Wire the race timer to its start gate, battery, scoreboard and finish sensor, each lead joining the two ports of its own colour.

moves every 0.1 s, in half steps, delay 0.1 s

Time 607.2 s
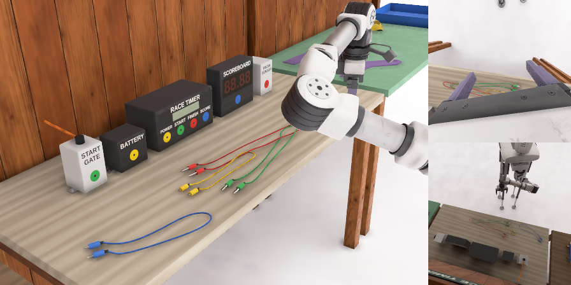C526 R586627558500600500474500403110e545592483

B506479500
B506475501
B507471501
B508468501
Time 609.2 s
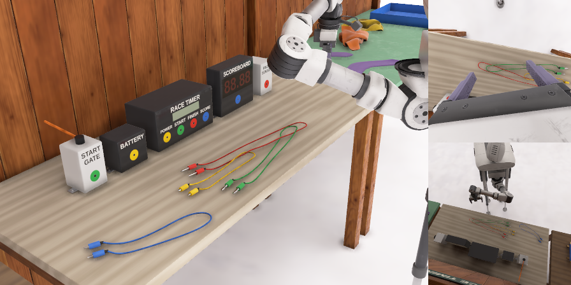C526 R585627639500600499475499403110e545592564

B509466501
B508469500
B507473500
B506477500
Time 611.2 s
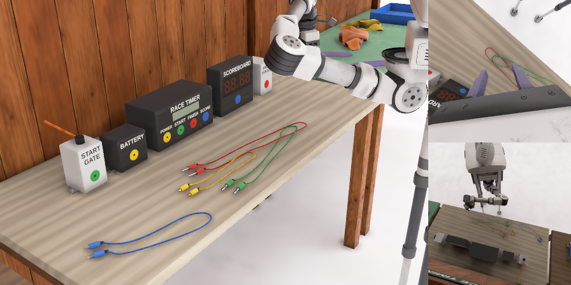C526 R570635655510599504536500407040e544596567

R418538461511404486500
R416536460513404488500
R414536460515404489500
R415538458516404491500
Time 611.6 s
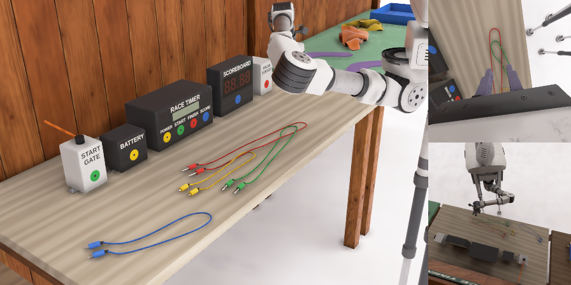C526 R553642647512597521587500450031e549601546

R415538456515404495500
R415538456516404499500
R416536454518404502500
R414538452518404504500
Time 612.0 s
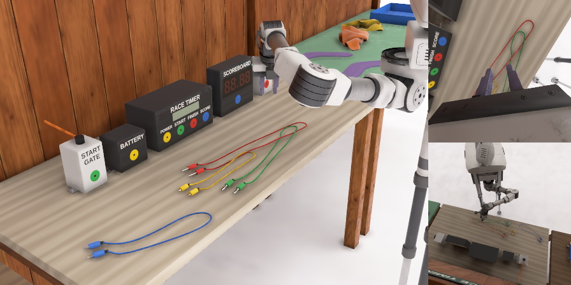C526 R538649639497594534600500508031e555603533

R416538450517404506500
R418538450514404509500
R418536450514404513500e518474492
R419536448511404515500e495504505
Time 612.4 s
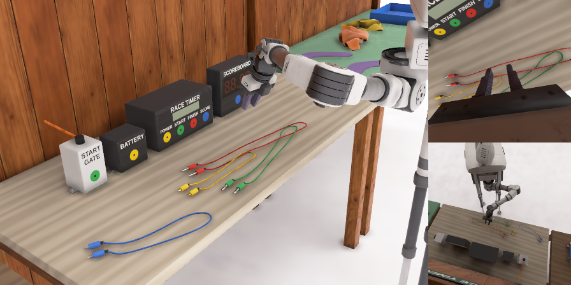C526 R519658628465589531566500575031e565598523

R419538448509402516500e476518519
R421540449505402517500e461514539
R423536449502402519500e453502558
R423536449498404518500
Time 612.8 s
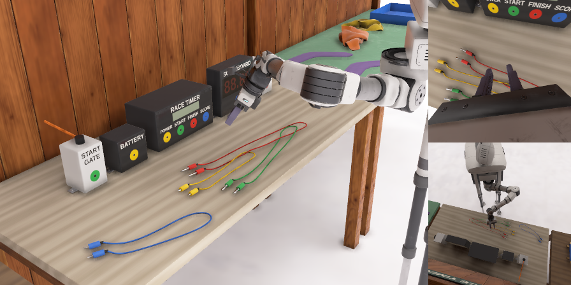C526 R503666617443582503504500600031e558601530

R427534450496406518500
R437532458495416515500
R450524467493430513500
R463520474494448509500
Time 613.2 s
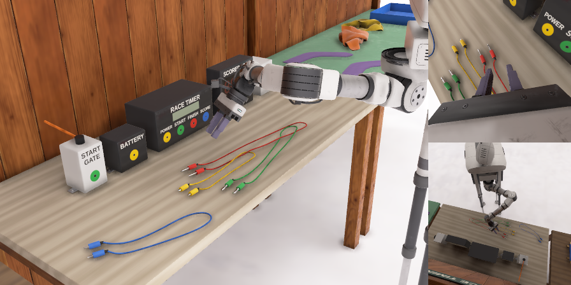C526 R489672608444576467448499586031e548605545

R473514482495462505500e478506548
R486508489497478504500e489492532
Re494492517
hold
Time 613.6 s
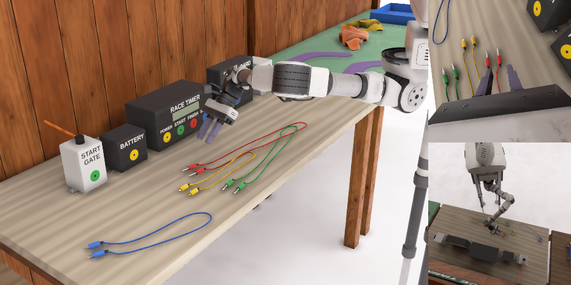C526 R486674606449573455434499575031e546605551

hold
hold
R493512494
R485526485
R475544474500502500500
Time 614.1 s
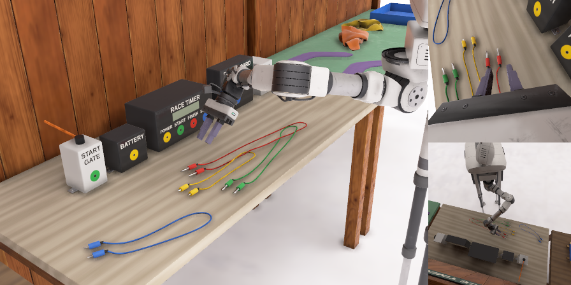C526 R485676605449573455434500575031e545606551

R468552469500506500500
R470552469
R475544474500504500500
R481538482
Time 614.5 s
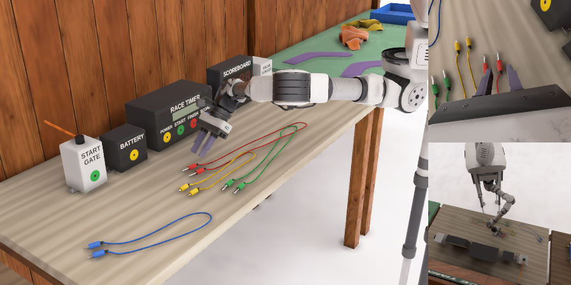C526 R479686599448573456436500577031e545612548

R484532487
R491526492
R496518497
R498510500
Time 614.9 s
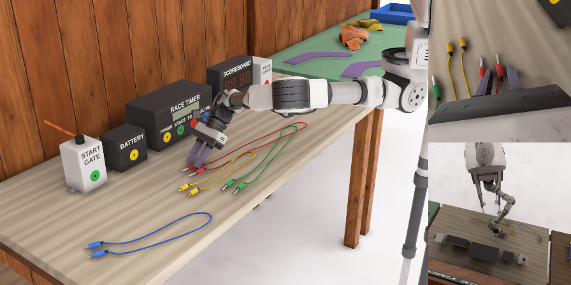C526 R477692597447573457436500577031e545615547

hold
hold
R500504500500500500469
R500502500
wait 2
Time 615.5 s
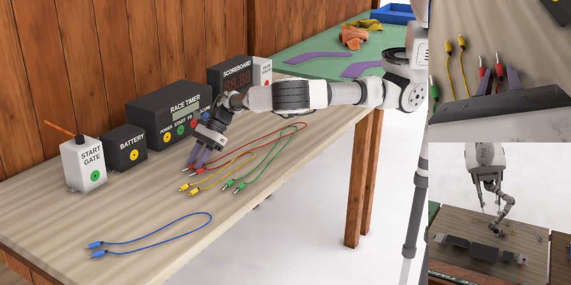C526 R477692597447573456436500577031e545615548

hold
hold
hold
hold
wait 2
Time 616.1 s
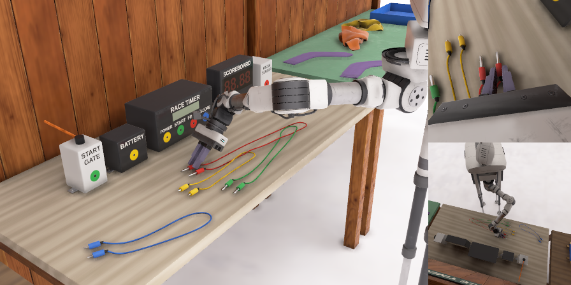C526 R477692597447573456436500577013e545615548

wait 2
R498484502500508500500
R501466506500514500500
R517446528500524500500
R535444556500530500500
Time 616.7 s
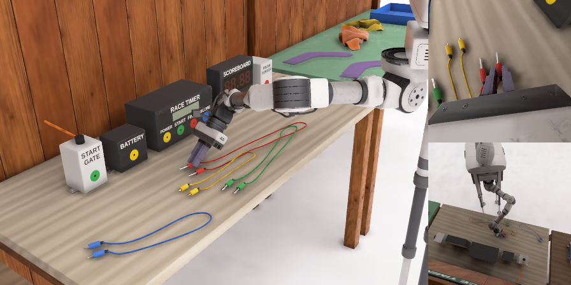C526 R476689597445573459440500580013e546613546

R553460589500532500500
R565482610500528500500
R573496619500526500500
R575498620500526500500e478496565
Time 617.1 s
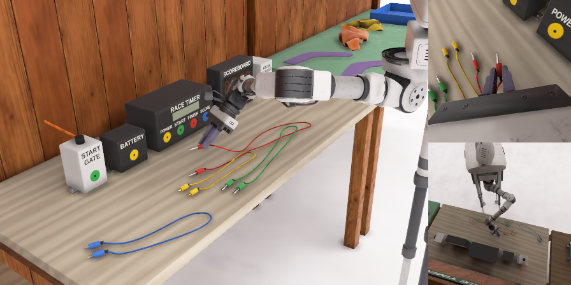C526 R488681616437573473460500592013e545607551

R575500620500526498500e479496571
R575500622500526498500
R575500622500526500500
R575498622500526500500
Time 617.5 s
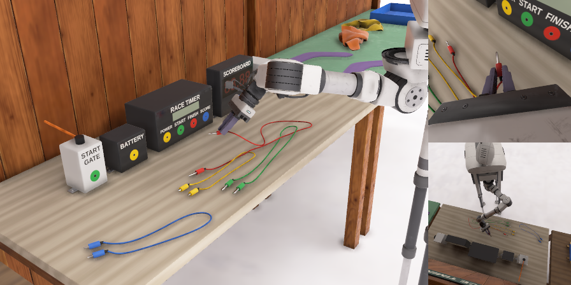C526 R504681640434573485478500597013e541607567

R575498620500526500500
R575498620500526500500
R575498620500526500500
R573498619500526500500e504508599
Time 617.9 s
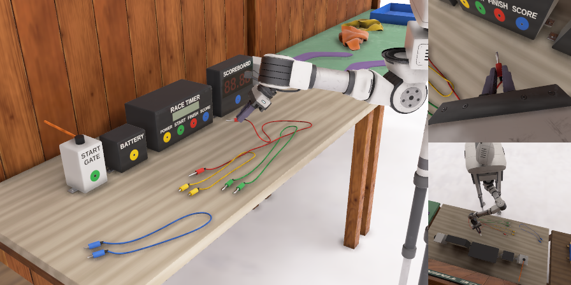C526 R519680665432573497496500600013e539610586

R575498620500526498500e510504598
R575498620502526498500
R577498620502526500500
R575498620502526500500
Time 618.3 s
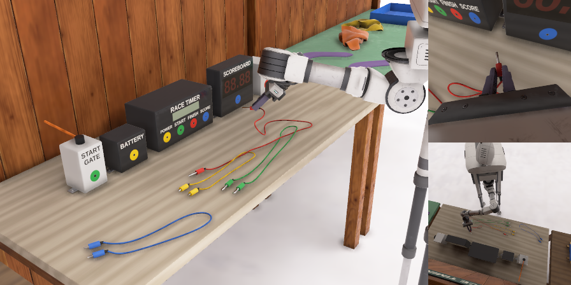C526 R535680689433573509514500599013e542611606

R575498620500526500500
R575498620500526500500
R575498620500526500500
R575496620502526500500
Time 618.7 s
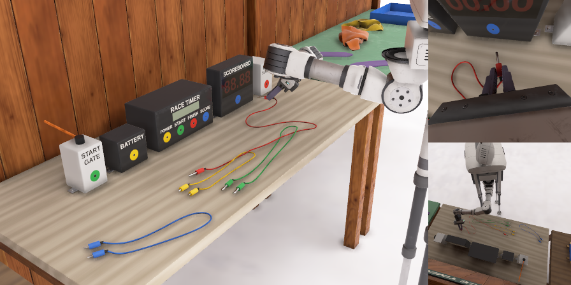C526 R550680714435573521531500595013e550614626

R570498615502526500500e551508580
R562500607502526500500
R538506592500528500500
R515512577500528500500
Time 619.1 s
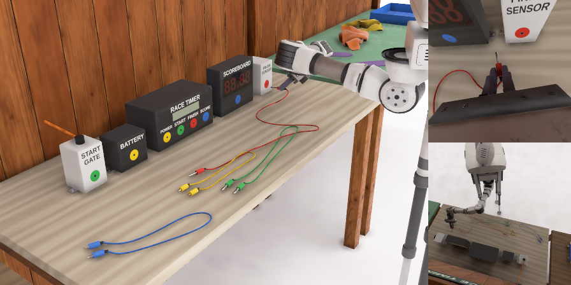C526 R564680736440573533548500588013e560617640

R493516554502524500500
R481516533502520500500
R483510515
hold
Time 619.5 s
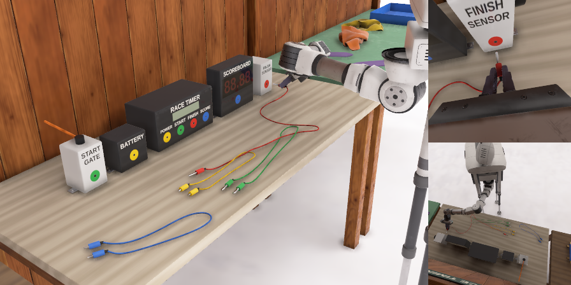C526 R563683747446573542561500579013e561619641

hold
R498500498500500500500
hold
hold
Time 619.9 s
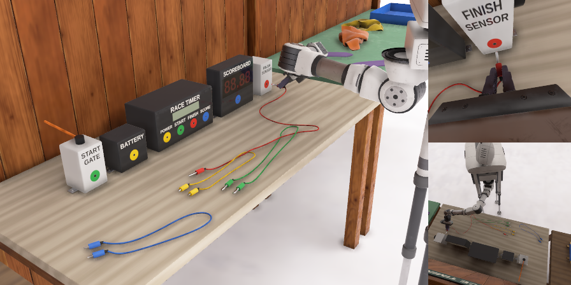C526 R563683747446573542562500579013e560619641

hold
R488502510
R476506517500502500500
R474506519
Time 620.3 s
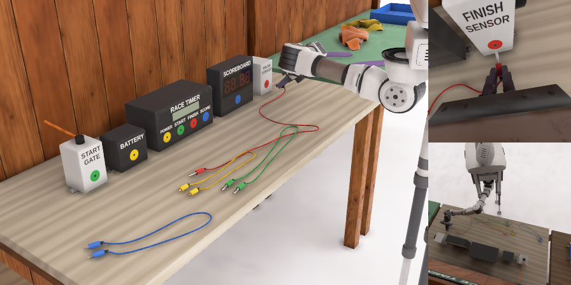C526 R560683748446573542562500578013e561620641

R476504516
R481500514
R483500515
hold
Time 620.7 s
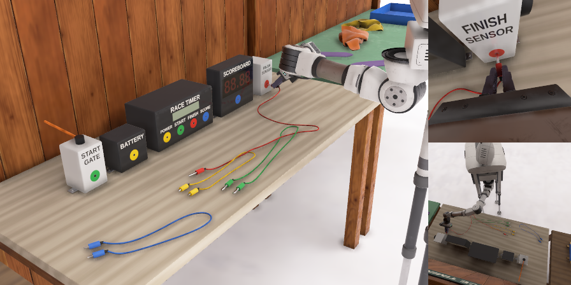C526 R556684752447573543563500578013e562621642

R497500504
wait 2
R490500508
R483500515
R478500518
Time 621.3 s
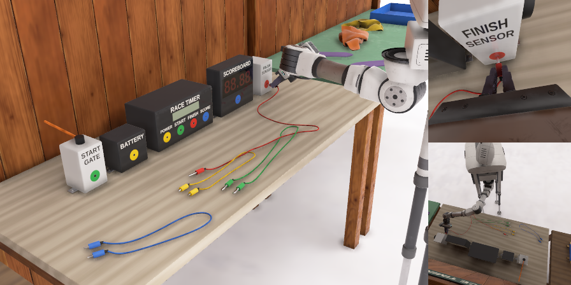C526 R555684753447573542562500578013e562622643

R476500519
R471500523
R468500524
hold
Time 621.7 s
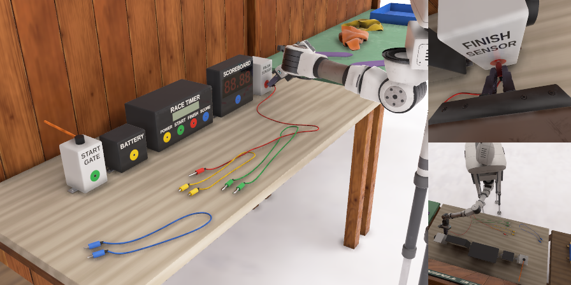C526 R552684755447574541562500578013e564623645

hold
hold
R485500511
R493500507
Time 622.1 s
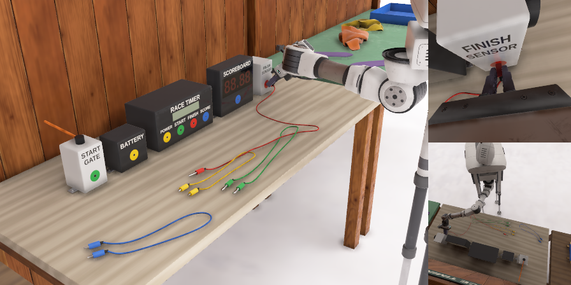C526 R552684755447575541562501578013e564623645

R498498502
R500498500
R502498500
hold
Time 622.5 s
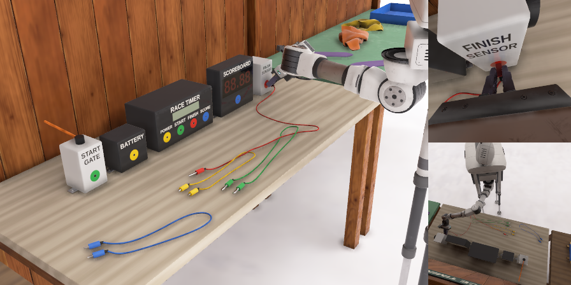C526 R552684755447573542562500578013e563623644

hold
R500498502502500500518
hold
R499500504
hold
R500500502
hold
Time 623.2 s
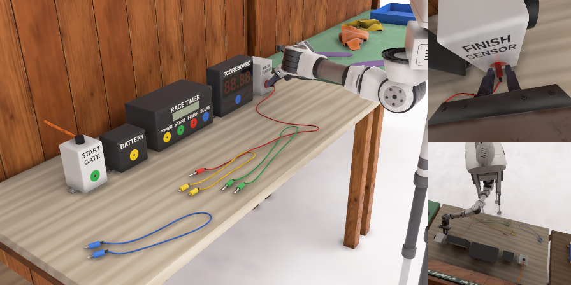C526 R552684756447573543562500578031e563623644

hold
hold
R510488490500494500500
R519474477500488500500
R520460451498478500500
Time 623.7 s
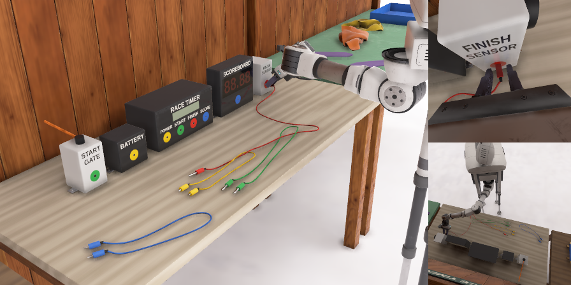C526 R553682754446573541560499580031e563621644

R510460422498468500500e484458476
R485472393500466500500
R460490375500466500500
R444502366498466500500
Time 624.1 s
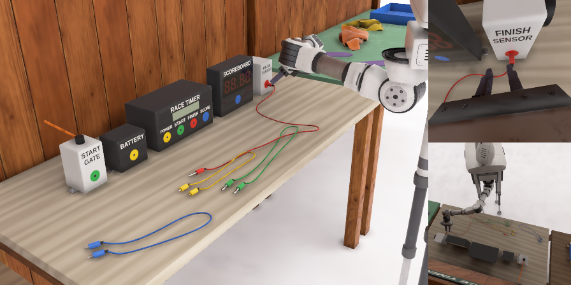C526 R553675737438573530543499590031e556614635

R442504367498468500500
R440504367498468500500
R440506365498468500500
R440506365498468500500
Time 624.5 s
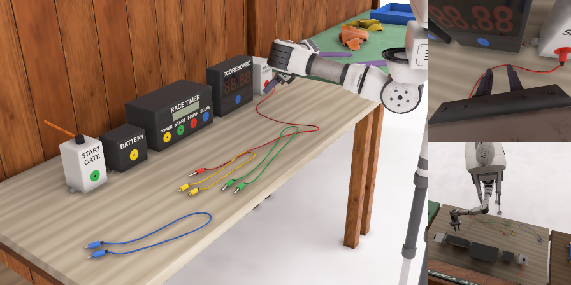C526 R541676711433573515522499598031e547611618

R442506365498468500500
R442504365500468500500e475482405
R442504365500468500500e481484406
R442504367498468500500
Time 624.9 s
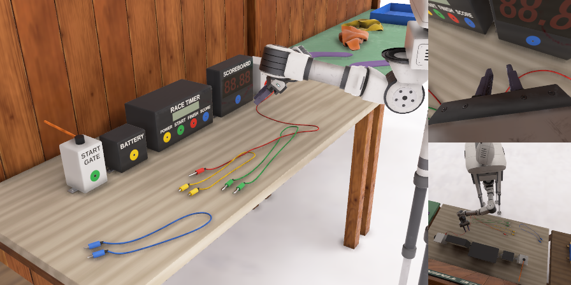C526 R530676684431573501501499600031e541609599

R442506367498468498500
R444504368500470500500
R444504368500470500500
R444502368498470500500
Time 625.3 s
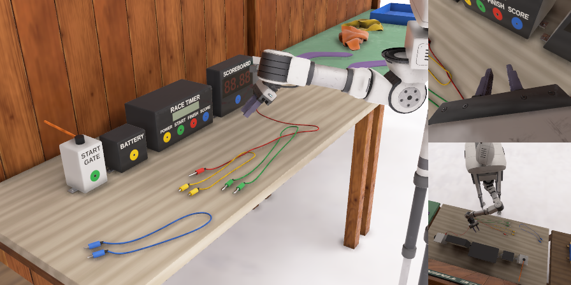C526 R518677657433573486479499598031e540607578

R444504368498468500500
R446504368498468500500
R445504370500470500500
R445502372500470500500
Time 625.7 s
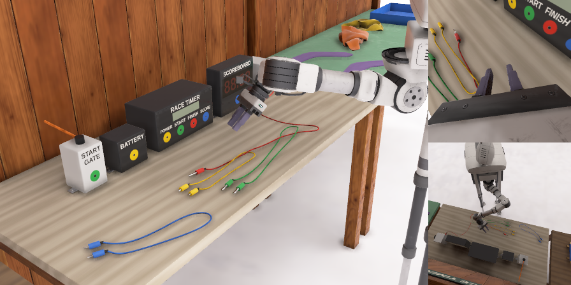C526 R506678630438573472458500591031e543606559

R446502374500470500500e528490426
R454502388500474500500
R460502406500478500500
R470502430500484500500
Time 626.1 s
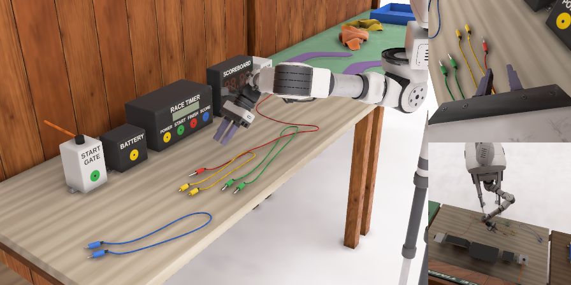C526 R496678606445573461442500581031e548605545

R478502450500488500500
R489500473
hold
hold
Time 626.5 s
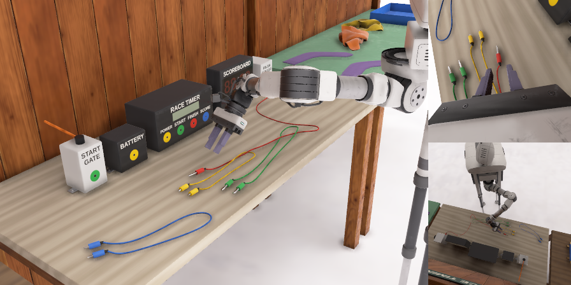C526 R492679597448574457436500577031e549605542

hold
hold
R488512491
R475526481
R465540470498502500500
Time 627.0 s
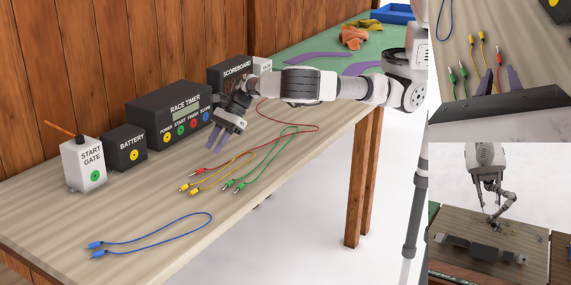C526 R491680596448573457436500577031e549607541

R462548468
R467546473
R475538481
R488528489
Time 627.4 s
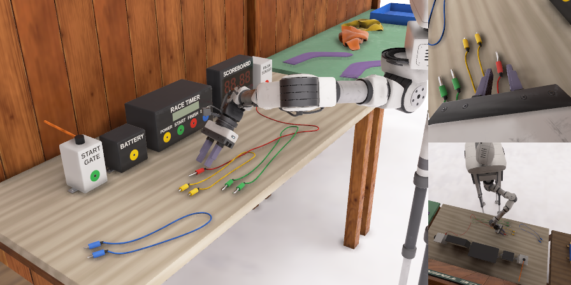C526 R484689591448573457437500577031e549612540

R493520494
R498512500
hold
hold
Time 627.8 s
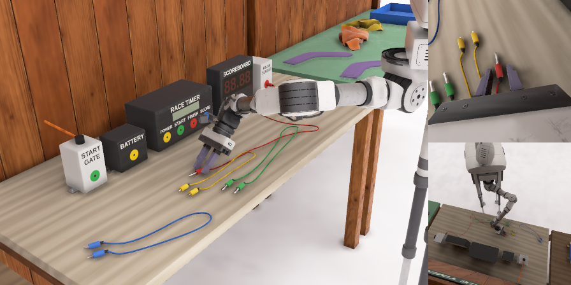C526 R482692589447573456437500577031e549614540

R500504500502500500469
hold
R500502500
hold
hold
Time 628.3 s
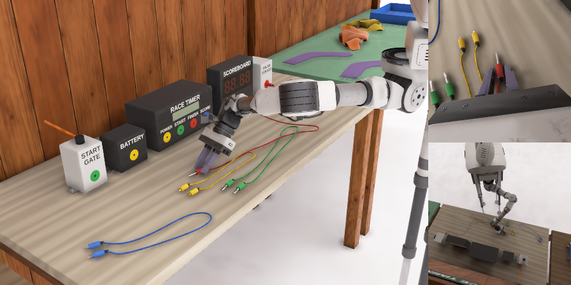C526 R483692589447573457436500577015e549614540

hold
hold
hold
R502484502500508500500
R502464511500518500500
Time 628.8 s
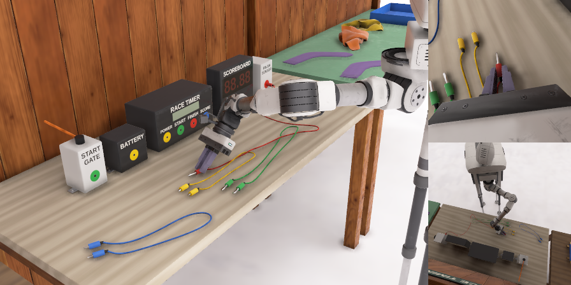C526 R483692590447573458438500578012e549613539

R505444536500538500500
R510442569500554500500
R518458608500570500500e511462498
R523480634500576500500e500476510
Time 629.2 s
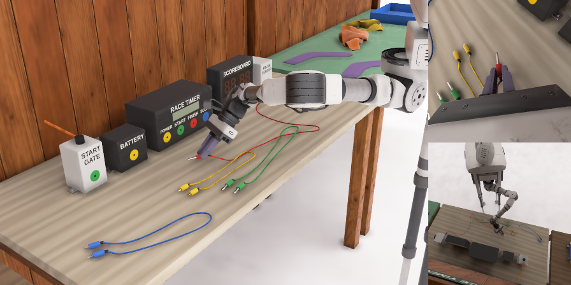C526 R485681602435573479469500595012e552605537

R527492646500580500500e492490519
R526496648500580500500e487502524
R525496644500576500500e485504525
R519498633502572500500e484504529
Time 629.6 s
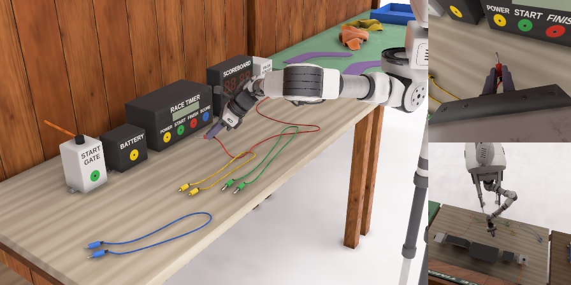C526 R490680632434573515523501597012e550604542

R506504609502562500500e486502528
R493510584502550500500
R480516555500536500500
R476516536500526500500
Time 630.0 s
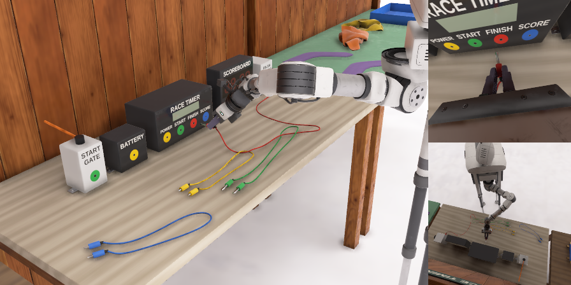C526 R490682650444573539557500582012e547605547

R483510515
R495504505
R500500500500500500500
hold
hold
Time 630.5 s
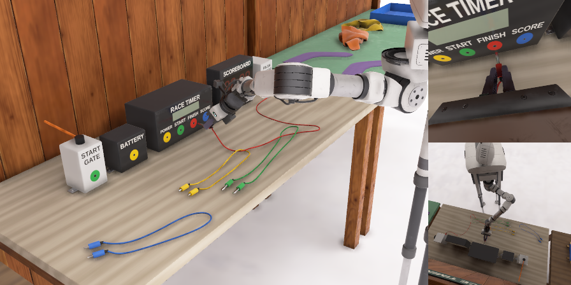C526 R488683652446573542561500579012e546606549

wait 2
R489502506
R479506512500502500500
R476506516
R479502514
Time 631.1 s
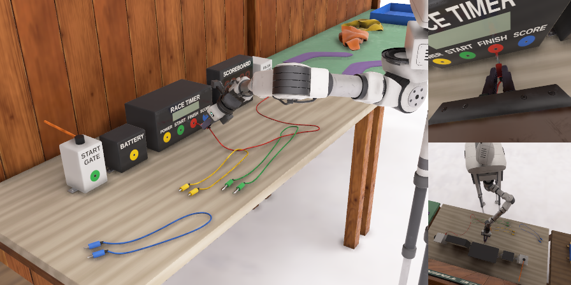C526 R485684654447573542562500578012e545607551

R481500512
R485500511
R490500508
hold
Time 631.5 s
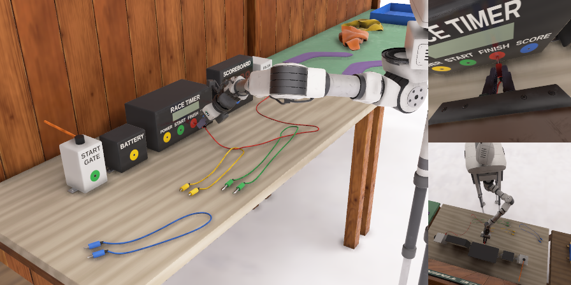C526 R482684656447573542562500578012e544607554

hold
R490500508
R483500515e494498517
R476500517
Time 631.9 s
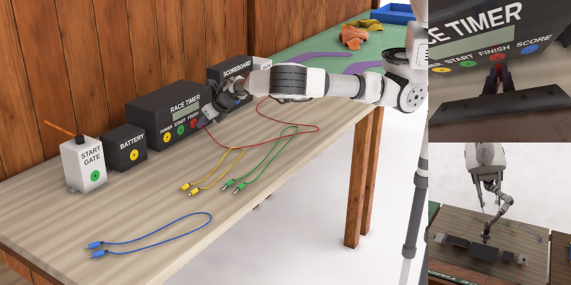C526 R480684658447573542562500579012e544607555

R476500519
R471498523
R468500524
R478500518
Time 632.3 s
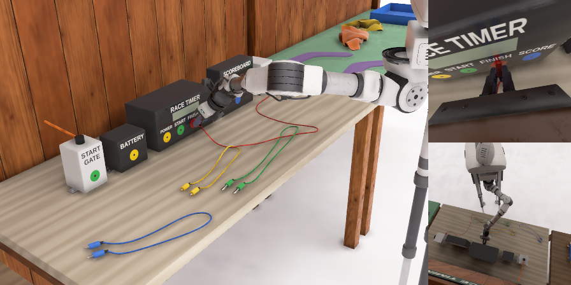C526 R478684660448575541562500579013e543607559

hold
hold
R486500509
R493500507
